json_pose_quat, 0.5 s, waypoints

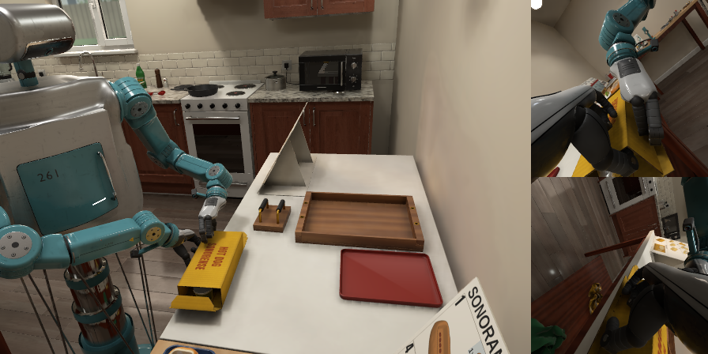R 290 227 5, 39 27 -88, -57 82 0, 28, tips 16 17 107, 16 77 108, 6 43 74. L 295 262 52, 27 -32 -91, -58 69 -42, 28, tips 16 -17 107, 16 -77 107, 6 -44 75. Base. Camera 1086 -250 670, -66 63 -41, 71 70 -7
{"right": {"position": [0.290, 0.227, 0.005], "rotation": [0.231, -0.292, 0.925, 0.071], "gripper": 0.028, "thumb": [0.016, 0.017, 0.107], "index": [0.016, 0.077, 0.108], "middle": [0.006, 0.043, 0.074]}, "left": {"position": [0.295, 0.262, 0.052], "rotation": [0.073, -0.334, 0.918, -0.202], "gripper": 0.028, "thumb": [0.016, -0.017, 0.107], "index": [0.016, -0.077, 0.107], "middle": [0.006, -0.044, 0.075]}, "base": [0.000, 0.000, 0.000]}

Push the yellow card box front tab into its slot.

{"right": {"position": [0.321, 0.222, 0.005], "rotation": [0.232, -0.258, 0.936, 0.063], "thumb": [0.016, 0.016, 0.106]}, "left": {"position": [0.329, 0.254, 0.052], "rotation": [0.066, -0.301, 0.929, -0.205], "thumb": [0.016, -0.017, 0.106], "middle": [0.006, -0.043, 0.075]}}
